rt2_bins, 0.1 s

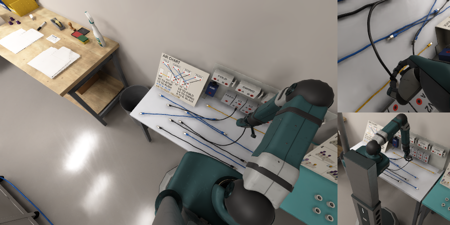R 557 -76 935, 36 -62 -70, 9 77 -63, 1, tips 16 36 106, 21 58 108, 7 45 62. Base. Camera -6 205 1846, 38 22 -90, 50 -86 0

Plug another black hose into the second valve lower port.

0 139 132 124 127 129 134 255 128 128 128 128 128 128 128 128 128 128 128 128
